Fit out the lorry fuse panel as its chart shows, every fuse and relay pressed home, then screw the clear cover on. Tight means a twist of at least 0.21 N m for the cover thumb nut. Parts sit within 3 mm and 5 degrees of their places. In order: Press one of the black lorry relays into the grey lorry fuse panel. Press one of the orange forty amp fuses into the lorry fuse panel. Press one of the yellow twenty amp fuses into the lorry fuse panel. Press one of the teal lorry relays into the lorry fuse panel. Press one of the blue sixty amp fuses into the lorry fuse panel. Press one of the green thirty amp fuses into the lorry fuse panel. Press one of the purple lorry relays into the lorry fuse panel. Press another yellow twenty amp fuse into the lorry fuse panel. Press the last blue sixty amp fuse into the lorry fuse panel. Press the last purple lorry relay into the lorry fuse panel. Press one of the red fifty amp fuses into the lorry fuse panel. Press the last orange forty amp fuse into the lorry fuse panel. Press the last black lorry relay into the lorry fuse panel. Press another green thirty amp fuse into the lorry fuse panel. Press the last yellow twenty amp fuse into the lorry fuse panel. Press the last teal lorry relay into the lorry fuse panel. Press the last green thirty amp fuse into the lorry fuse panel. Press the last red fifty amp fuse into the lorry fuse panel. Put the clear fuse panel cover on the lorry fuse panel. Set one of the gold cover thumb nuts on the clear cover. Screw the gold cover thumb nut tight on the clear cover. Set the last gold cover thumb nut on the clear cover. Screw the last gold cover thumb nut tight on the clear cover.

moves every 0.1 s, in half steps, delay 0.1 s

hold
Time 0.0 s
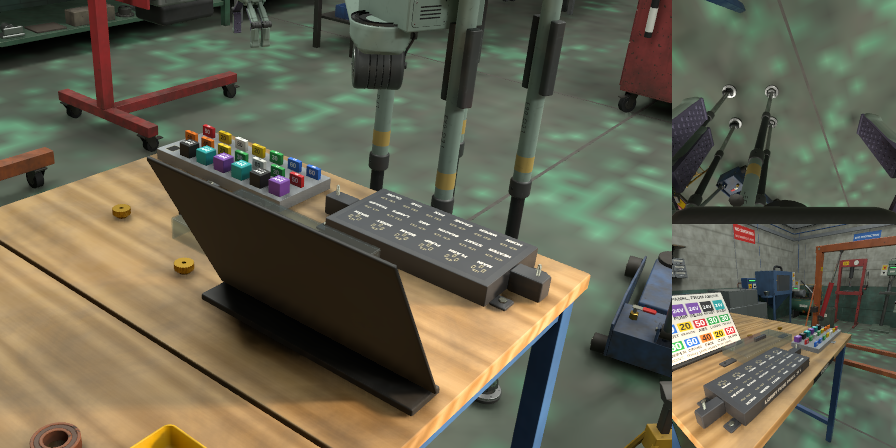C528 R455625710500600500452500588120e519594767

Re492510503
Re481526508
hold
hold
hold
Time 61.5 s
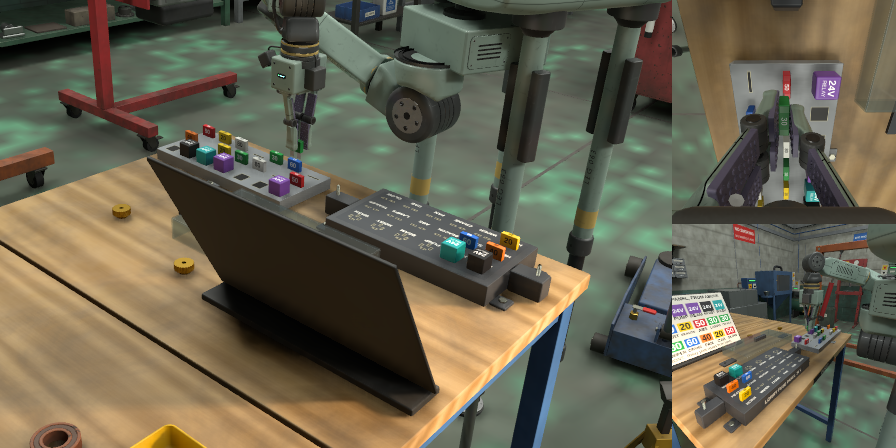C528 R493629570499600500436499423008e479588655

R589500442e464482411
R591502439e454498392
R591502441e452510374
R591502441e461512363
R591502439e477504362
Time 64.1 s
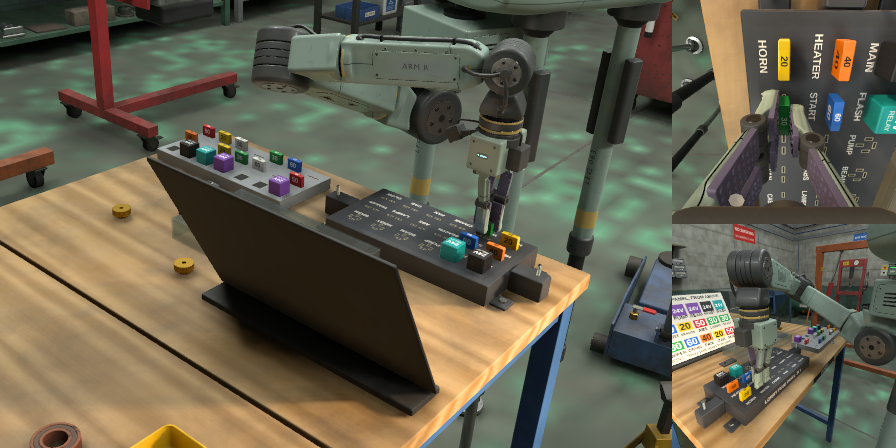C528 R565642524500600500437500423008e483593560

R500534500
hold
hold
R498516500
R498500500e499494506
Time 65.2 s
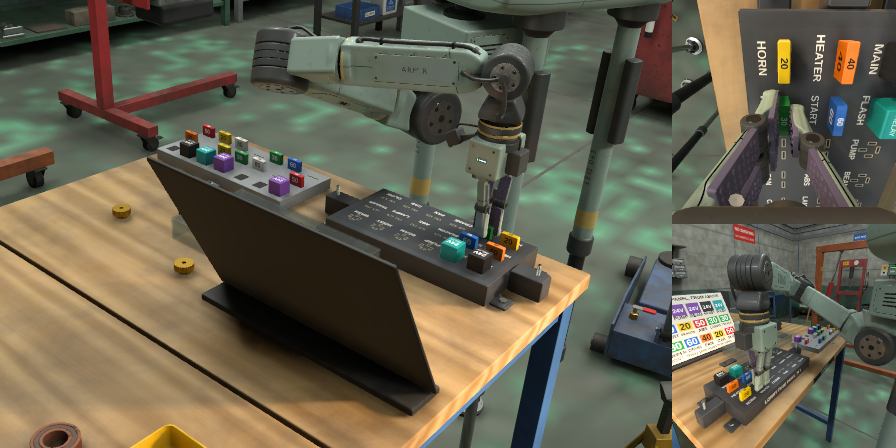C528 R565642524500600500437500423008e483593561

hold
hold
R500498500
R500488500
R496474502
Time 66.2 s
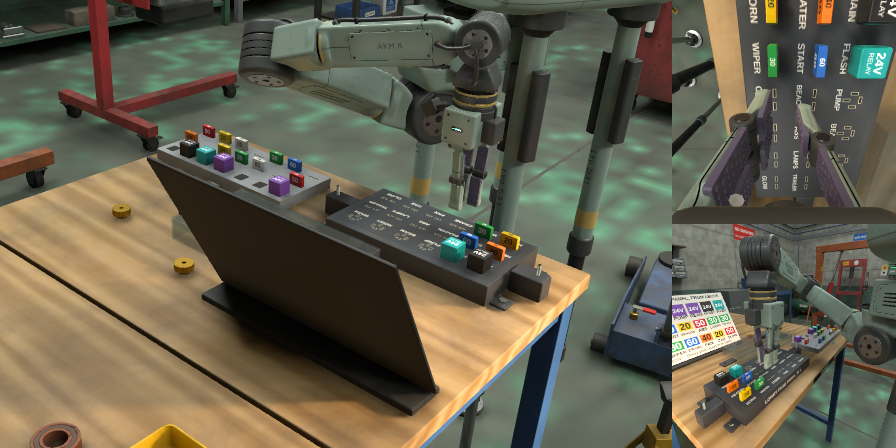C528 R550632531500600500437500423021e474594574

R408500545e450528591
R408500543e460510610
R406500543e471494625
R408502545e481498620
R406502545e489502620
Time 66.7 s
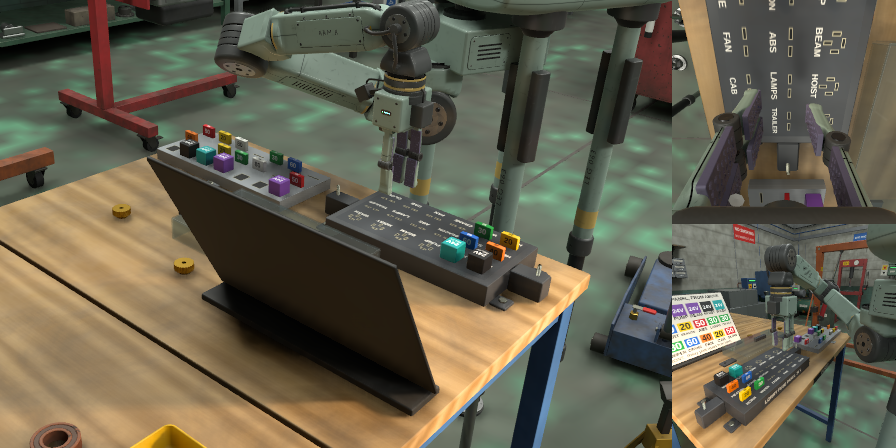C528 R525632543500600500437500423039e463597604

R408500543e499500617
R410500543e510494614
R406500545e520490613
R410500543e523496596
R408504543e526496590
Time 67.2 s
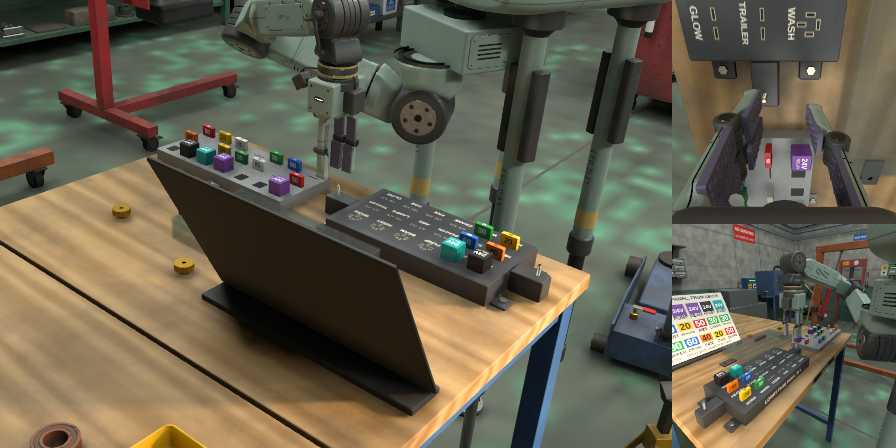C528 R499632554500600500437500423039e466597635

R413508540e525500574
R425516535e517512557
R448524525e514510539
R471526513e515496527
R490520503e513484515
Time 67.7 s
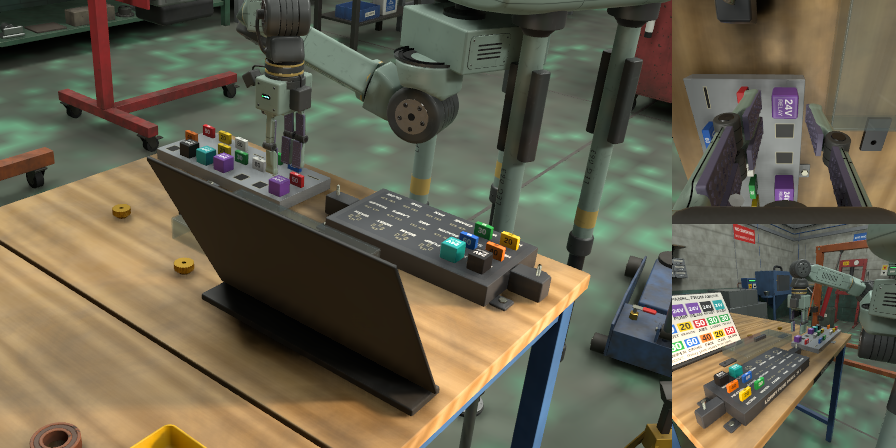C528 R483636562500600500437500423039e470599648

R500512500
hold
hold
hold
R500522500
R500540500
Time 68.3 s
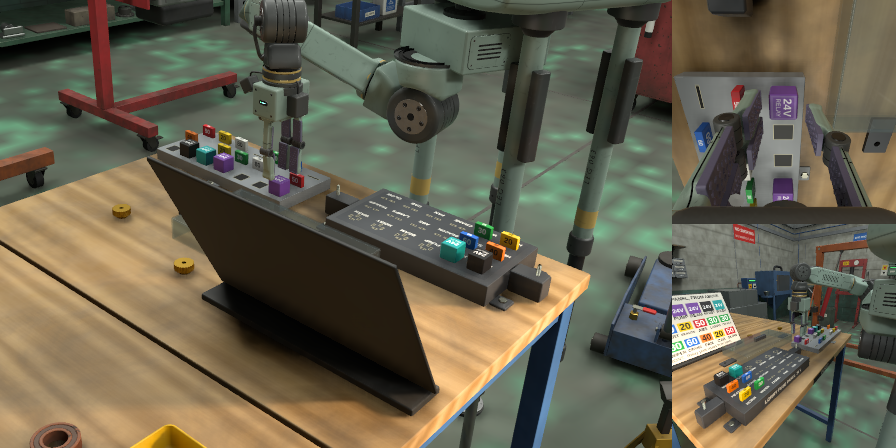C528 R483639562500600500437500423039e471598650

R500540500
R502524500
R502510500
R500502500
hold
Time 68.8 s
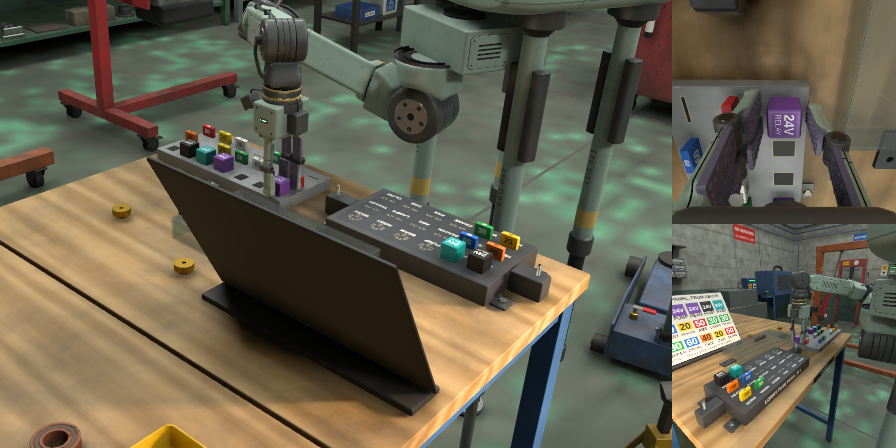C528 R483646562500600500437500423039e471601650

R500500500500500500461
hold
hold
hold
hold
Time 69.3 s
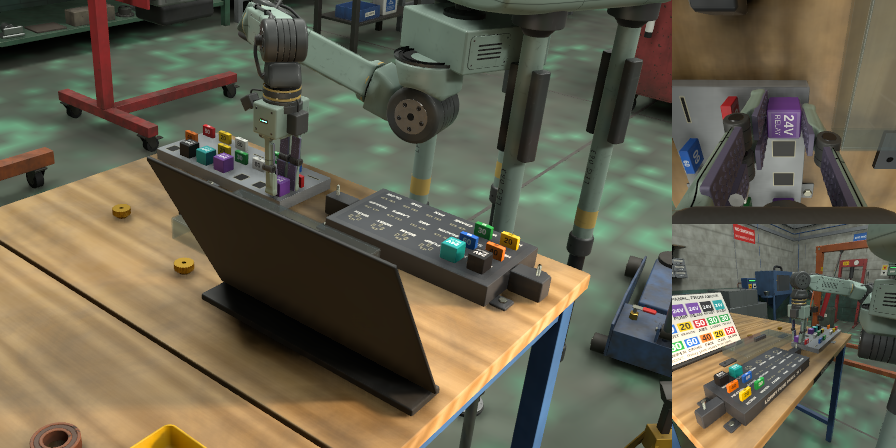C528 R483646562500600500437500423027e470601650

hold
hold
hold
hold
hold
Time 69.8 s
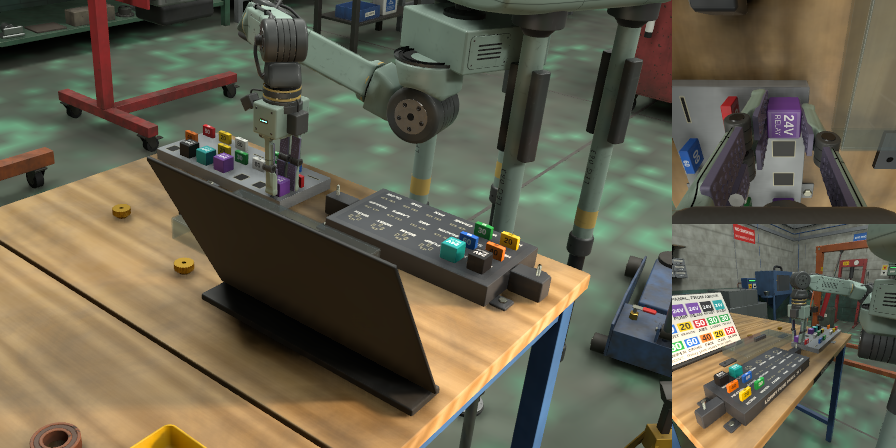C528 R483646562500600500437500423027e470601650

R500492500e504490500
R500478500e506482499
R506456495e505474491
R515434487e504464480
R533430471e502454462
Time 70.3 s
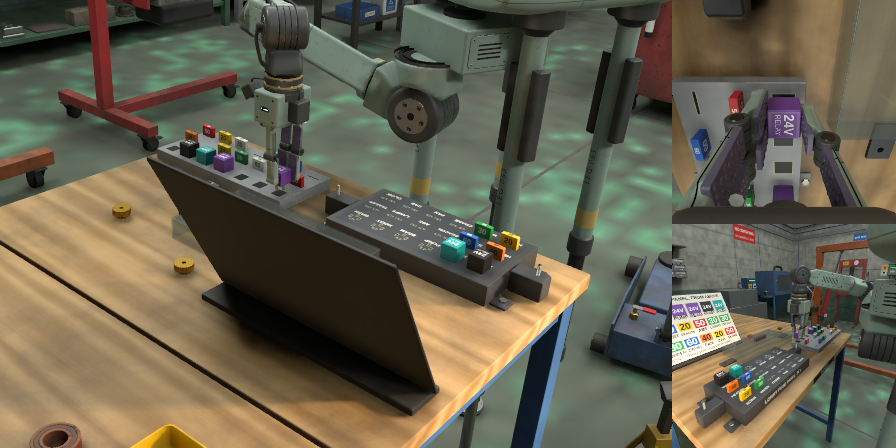C528 R484637561500600500436500423027e472596648

R556444453e499448442
R571468441e493454426
R578488435e479482408
R582498432e479494400
R582500430e480502389
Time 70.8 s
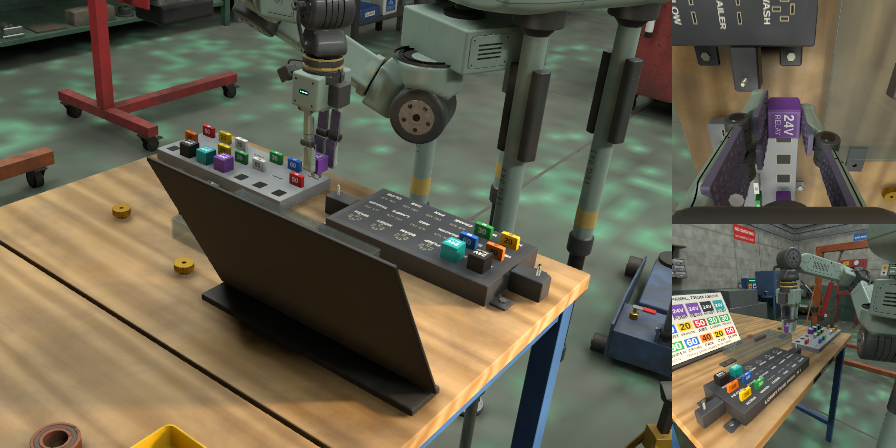C528 R503629546499600501437500423027e469587627

R580500430e490498390
R580500432e495504386
R582500432e505504385
R582500432e511510382
R582504430e522504390
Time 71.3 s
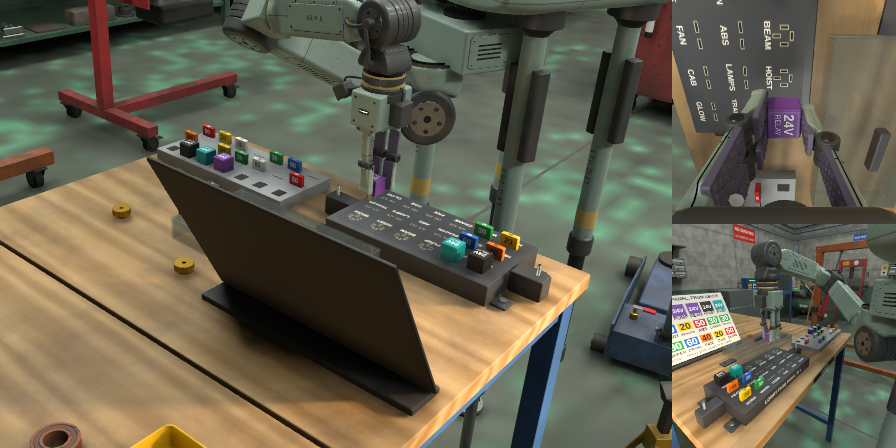C528 R526628527499600501437500423027e469587595

R578510433e526510395
R567520444e524522407
R548538459e516524434
R526542478
R511534491
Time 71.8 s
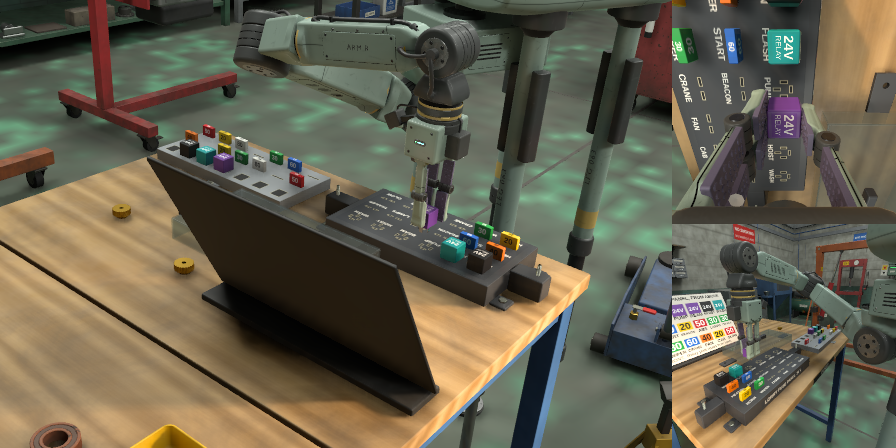C528 R541635514499600500437500423027e475591573

R502520498
hold
hold
hold
R500504500
R500510500
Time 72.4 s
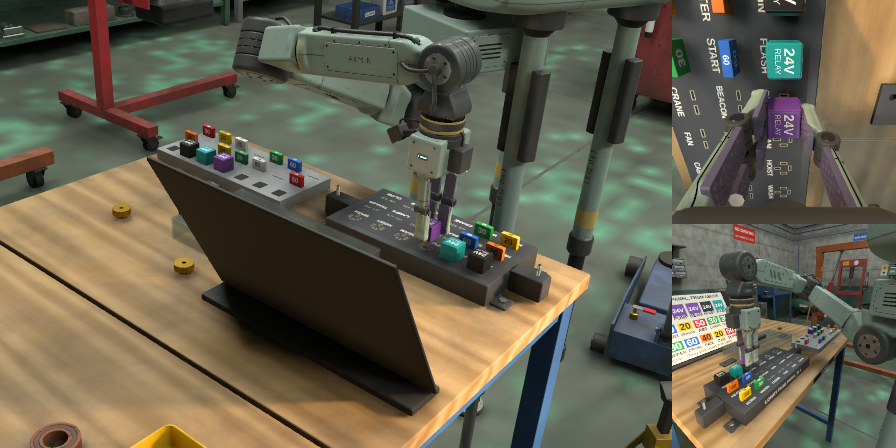C528 R542638514500600500437500423027e475592573

R500520500
R500526500
R500532500
R500542500
R500542500
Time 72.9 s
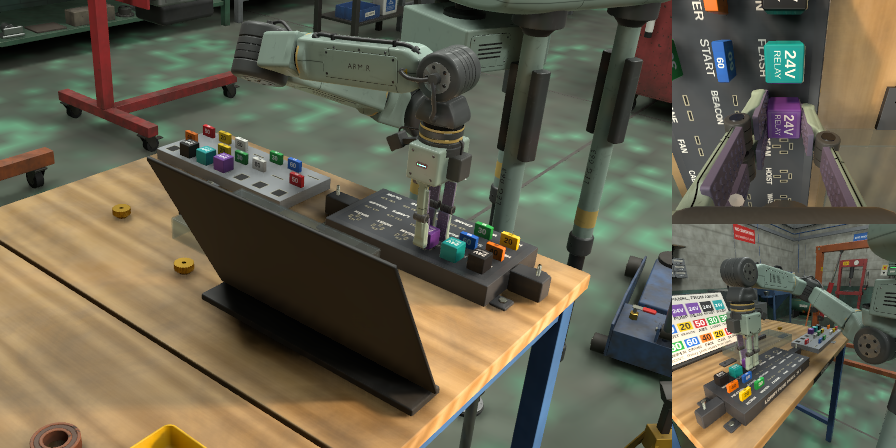C528 R542642514499600499436499423027e474595572

hold
hold
R500516500e498500504
R500500500
R500496500
